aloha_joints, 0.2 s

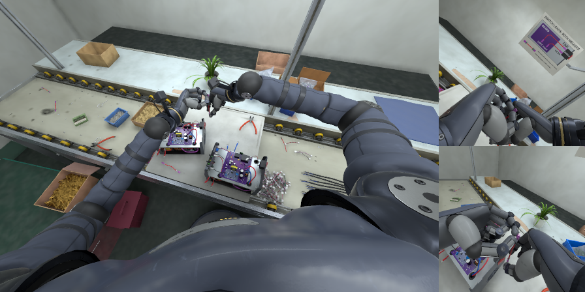R joints 61 45 -69 112 51 -59 70, 539 -75 283, -7 42 -90, 99 10 -2, 9, tips 15 30 125, 16 65 126, 6 44 74, -10 40 66, -22 39 60. L joints 30 22 -45 110 25 -31 97, 544 -76 355, 11 -98 -17, -99 -11 0, 0, tips 18 -37 107, 19 -54 108, 7 -45 65, -10 -41 58, -22 -41 53. Torso joints 760. Base. Head -13 60. Camera 115 -16 730, 49 -11 -86, -23 -97 0
[0.516, 0.383, -0.791, 1.912, 0.429, -0.542, 1.695, 0.00, 0.018, -0.037, 0.107, 0.019, -0.054, 0.108, 0.007, -0.045, 0.065, -0.010, -0.041, 0.058, -0.022, -0.041, 0.053, 1.066, 0.788, -1.202, 1.961, 0.895, -1.035, 1.213, 0.09, 0.015, 0.030, 0.125, 0.016, 0.065, 0.126, 0.006, 0.044, 0.074, -0.010, 0.040, 0.066, -0.022, 0.039, 0.060, 0.760, 0.000, 0.000, 0.000, -0.229, 1.041]

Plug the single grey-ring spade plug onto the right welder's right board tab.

[0.516, 0.382, -0.791, 1.912, 0.428, -0.543, 1.695, 0.00, 0.019, -0.040, 0.105, 0.020, -0.051, 0.106, 0.007, -0.045, 0.065, -0.010, -0.042, 0.058, -0.021, -0.040, 0.053, 1.066, 0.789, -1.202, 1.962, 0.895, -1.035, 1.213, 0.01, 0.015, 0.036, 0.125, 0.016, 0.059, 0.126, 0.006, 0.044, 0.074, -0.010, 0.041, 0.066, -0.022, 0.039, 0.060, 0.760, 0.000, 0.000, 0.000, -0.228, 1.041]
